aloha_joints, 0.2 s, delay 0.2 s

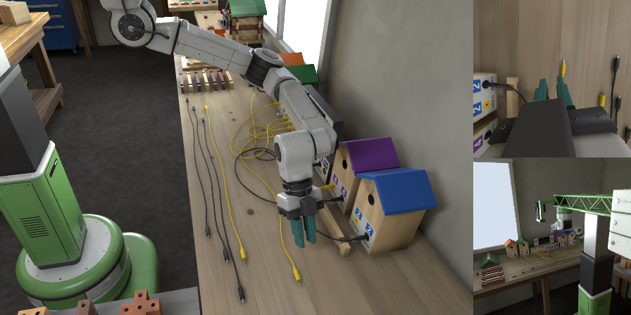R joints 2 69 95 83 -65 -58 -12, 678 -469 90, 9 -41 -91, -98 -21 0, 21. Torso joints 527. Base. Camera 422 -940 712, 15 79 -60, 98 -19 0
[0.043, 1.208, 1.662, 1.449, -1.132, -1.012, -0.206, 0.22, 0.527, 0.000, 0.000, 0.000]

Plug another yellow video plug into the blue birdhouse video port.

[0.130, 1.176, 1.671, 1.318, -1.249, -0.948, 0.103, 0.22, 0.527, 0.000, 0.000, 0.000]
